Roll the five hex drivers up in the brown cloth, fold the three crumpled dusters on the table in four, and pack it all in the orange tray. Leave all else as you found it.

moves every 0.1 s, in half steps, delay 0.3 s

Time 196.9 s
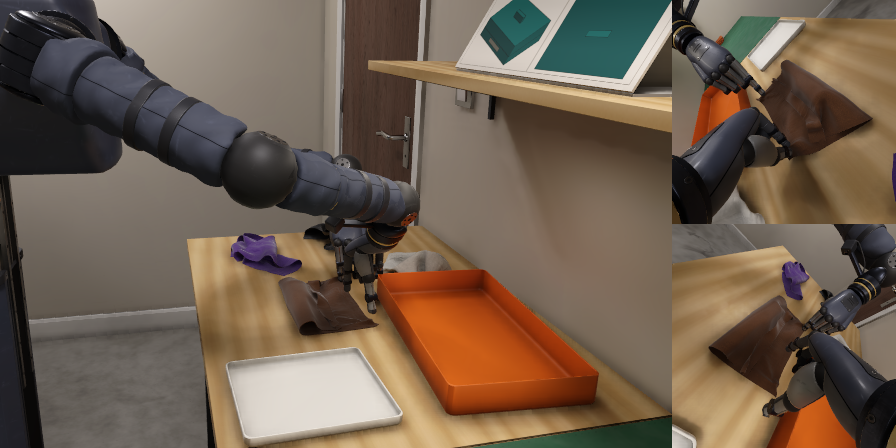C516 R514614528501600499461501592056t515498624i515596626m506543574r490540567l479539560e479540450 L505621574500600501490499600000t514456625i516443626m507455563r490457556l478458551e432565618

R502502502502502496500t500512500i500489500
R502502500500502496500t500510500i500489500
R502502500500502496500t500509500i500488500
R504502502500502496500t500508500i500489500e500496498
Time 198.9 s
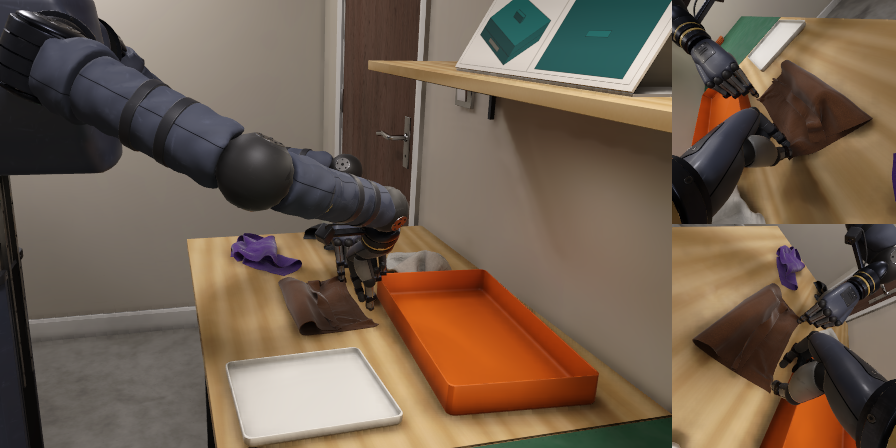C516 R517616529513599502467502594012t515527625i516565626m506543574r490540566l478539560e478541447 L505620574500600501490499600000t514456625i516443626m507455563r490457556l478458551e432565618

hold
hold
R500504500
R500510500
R500514500
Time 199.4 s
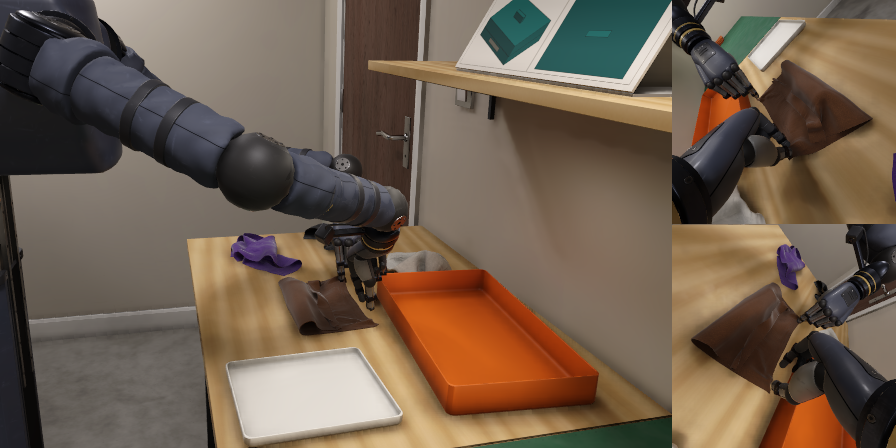C516 R517616530514599502467503594012t515527625i516565626m506543574r490540566l478539560e478541447 L505620574500600501490499600000t514456625i516443626m507455563r490457556l478458551e432565618

R500518500
R500520500
R500520500
R500520500
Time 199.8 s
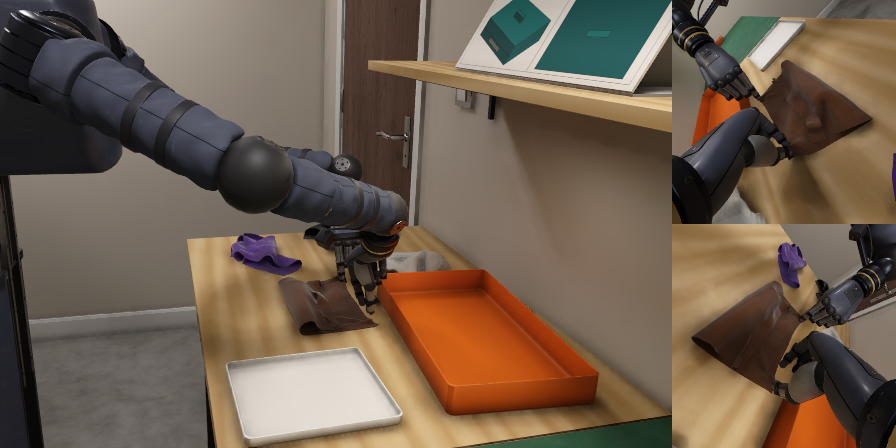C516 R517619530514599502467503594012t515527625i516565626m506543574r490540566l478539560e478542448 L505620574500600501490499600000t514456625i516443626m507455563r490457556l478458551e432565618

R500520500
R500514500
R500510500
R500506500i499501500
